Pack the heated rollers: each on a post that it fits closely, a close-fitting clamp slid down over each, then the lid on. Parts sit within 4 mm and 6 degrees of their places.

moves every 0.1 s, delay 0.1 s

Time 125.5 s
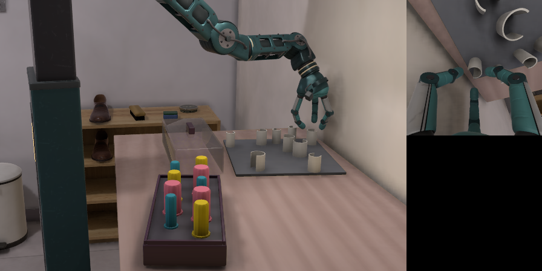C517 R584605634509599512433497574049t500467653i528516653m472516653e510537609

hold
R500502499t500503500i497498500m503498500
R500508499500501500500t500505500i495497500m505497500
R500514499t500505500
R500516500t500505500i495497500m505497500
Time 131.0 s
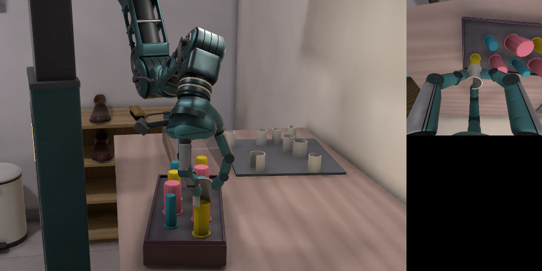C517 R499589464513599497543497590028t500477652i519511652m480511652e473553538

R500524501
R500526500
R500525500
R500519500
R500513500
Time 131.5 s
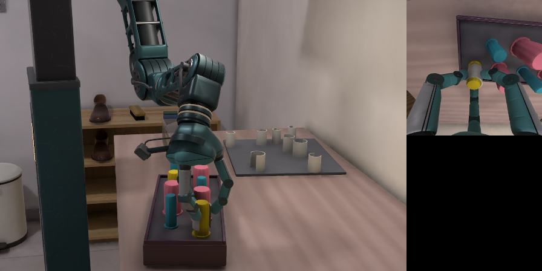C517 R499601464512599497543497590028t500477652i519511652m480511652e472555541

R500507500
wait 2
R501502500t500507497i490494495m511494495
R501501500t500502499i496498499m504498499
Rt500499500i501500500m499500500
R500499500t500499500m499501500
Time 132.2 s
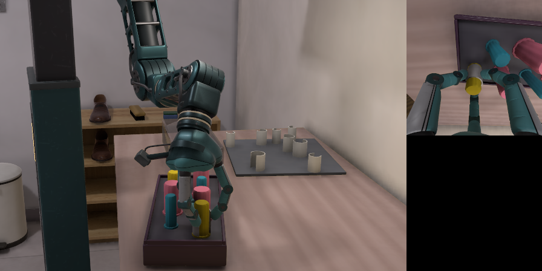C517 R499602464513599497543498590030t500476652i520512652m480512652e472555541

R500491500t500498500i501501500m498501500
R501480501t500498500i502501500m498501500
R504467506t500495500i505503500m495503500
R508462515500499500500t500490500i509505500m491505500
R515472529500496501500
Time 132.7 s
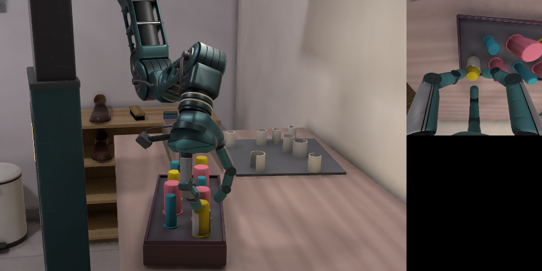C517 R501590467513599497542498591042t500470652i525515652m475515653e473555541

R522486542501494501500
R525497548501492501500
R526503548501492501500i501501500
R525506548501492502500
R525507548501492501500
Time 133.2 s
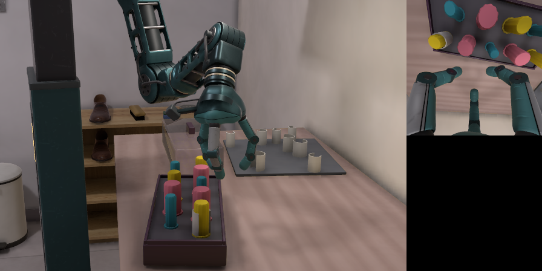C517 R513587492510599498530498595054t500464652i531518652m469518653e474560554

R525507548501492501500
R525507548501492501500
R525507547500492501500
R525507548500492501500
R525507548501492501500
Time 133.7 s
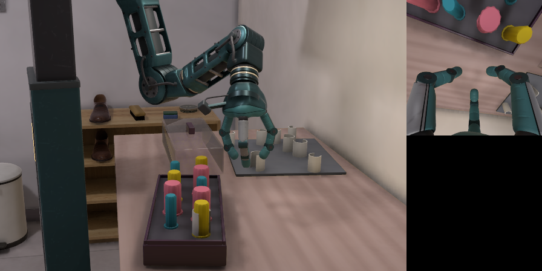C517 R526591519508600499515499599054t500464652i531518652m469518653e473563567

R525507548501492501500
R525507548501492501500
R525506547501492501500
R525506547500492501500
R525507547500492501500
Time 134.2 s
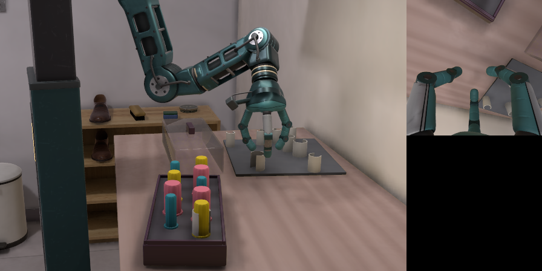C517 R539595545506600500500500600054t500464652i531518652m469518653e476562574

R526507548501492501500
R525506548501492501500
R525507548500492501500
R525507548500492501500
R525506548501492501500
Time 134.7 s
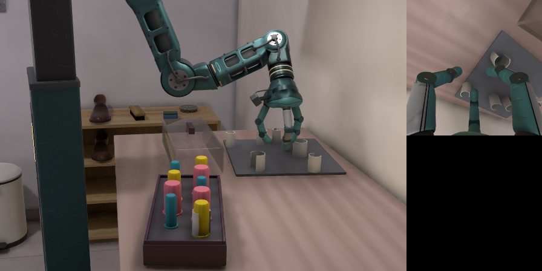C517 R553599571503600500485500599054t500464652i531518652m469518653e485559582

R525506548501492501500
R526506548500492501500
R525506547500492500500
R523507545500493500500
R521507540500494501500
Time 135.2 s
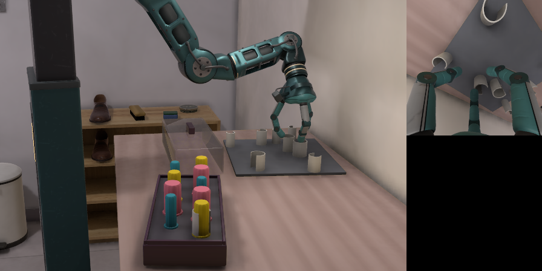C517 R566602597501600500471500596054t500464652i531518652m469518653e498552593

R516508529500496500500
R509510517
R503507507
R501502501501500500500
hold
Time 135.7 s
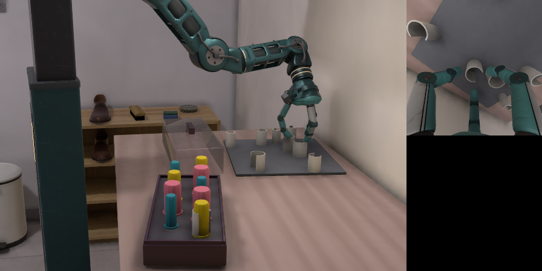C517 R570606606500600500467500595054t500464652i531518652m469518653e503547598

hold
R499506500t500502501i498499500m503499500
R499512500t500504501i496498500m504497500
R499515500
R500512500t500506500i496498500m504497500
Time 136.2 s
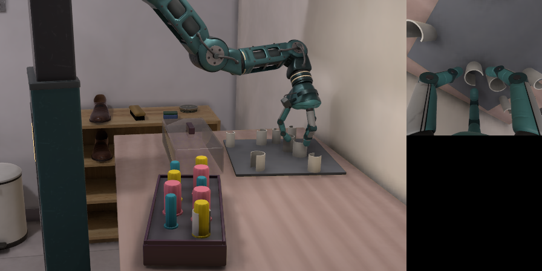C517 R570610606500600500467500595048t500468653i528516652m473516653e503547598

R500507500t500506500i496498500m504497500
Rt500506500i496498500m504497500
Rt500506500i496498500m504497500
R499498499t500506500i496498500m505497500
R499493498t500504498i496498498m504498498
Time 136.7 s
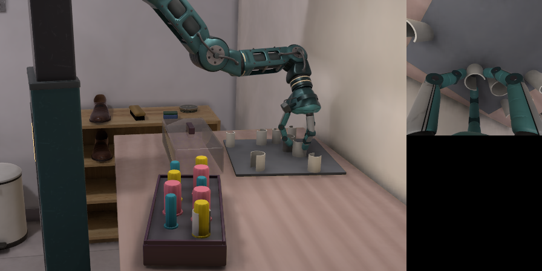C517 R570612606500600500467500594037t500475653i525514653m477513653e503547598

R497486495t500507497i490495496m509495496
R490481483499502500500t500511495i485492493m514492493
R482480469499505500500t500511495
R476484458500507500500
R473488453500509501500
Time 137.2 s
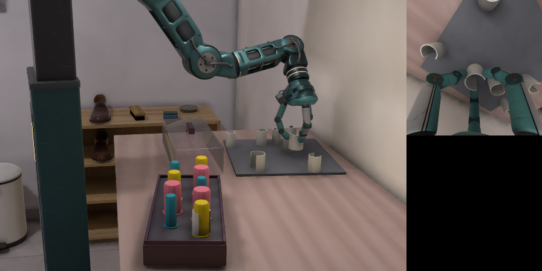C517 R563603594501600500473500596035t500476652i523514652m478513652e496554591

R472490452500510501500
R472490452500510500500
R472491452500510500500
R472491452499510501500
R472490452499510501500
